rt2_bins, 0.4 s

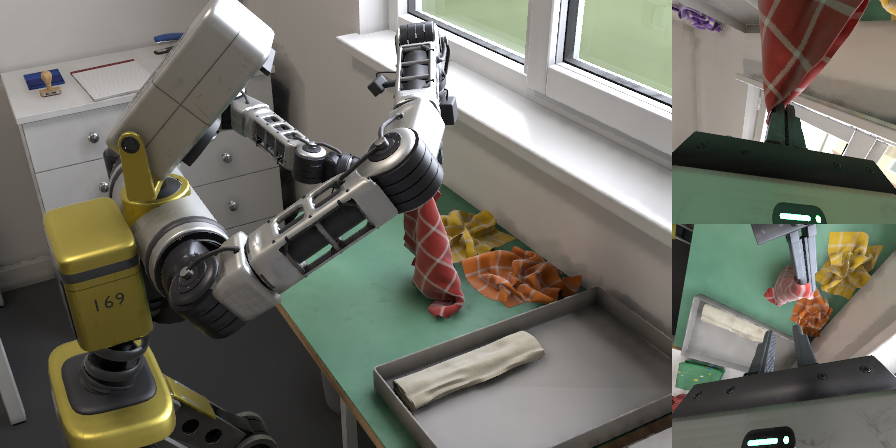R 484 -74 296, 15 0 -99, 70 71 10, 25. L 501 -8 210, 75 -64 -17, 65 76 0, 2. Base. Camera -151 -1078 875, 35 79 -50, 90 -44 -5

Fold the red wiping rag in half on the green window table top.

0 124 122 132 128 107 153 197 128 128 128 128 128 128 255 128 128 128
